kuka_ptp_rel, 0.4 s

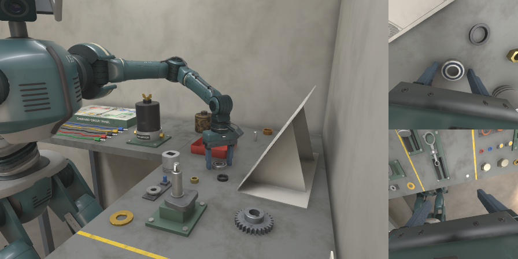R joints 3 123 20 109 -51 98 -154, 331 -368 348, 0 0 -100, 0 -100 0, 110. L joints 88 59 -107 96 88 -72 -8, 462 327 15, -1 0 -100, -71 -71 1, 69. Torso joints 352. Base. Camera 709 -505 406, -36 88 -29, 93 38 -1

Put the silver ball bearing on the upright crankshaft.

L: GRIP(27.9)
